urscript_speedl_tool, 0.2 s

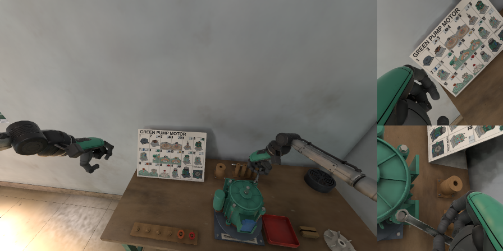R 324 540 413, 23 96 -18, -74 29 61, 0, tips 18 35 106, 19 54 107, 7 45 62, -11 35 94, -22 42 51. L -305 384 334, 0 100 0, -32 0 -95, 15, tips 17 -26 106, 18 -68 108, 6 -44 74, -10 -40 66, -21 -39 59. Base. Camera 755, 0 55 83, 100 0 0

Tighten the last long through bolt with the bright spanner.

speedl(in_tool([0.000, 0.000, 0.000, 0.00, 0.00, 0.00]), a=5) # right
rq_move(255) # right
set_thumb([0.000, 0.000, 0.000]) # right
set_index([0.000, 0.000, 0.000]) # right
set_middle([0.000, 0.000, 0.000]) # right
set_ring([0.000, 0.000, 0.000]) # right
set_little([0.000, 0.000, 0.000]) # right
speedl(in_tool([0.000, 0.000, 0.000, 0.00, 0.00, 0.00]), a=5) # left
rq_move(216) # left
set_thumb([0.000, 0.000, 0.000]) # left
set_index([0.000, 0.000, 0.000]) # left
set_middle([0.000, 0.000, 0.000]) # left
set_ring([0.000, 0.000, 0.000]) # left
set_little([0.000, 0.000, 0.000]) # left
set_base([0.000, 0.000, 0.00])
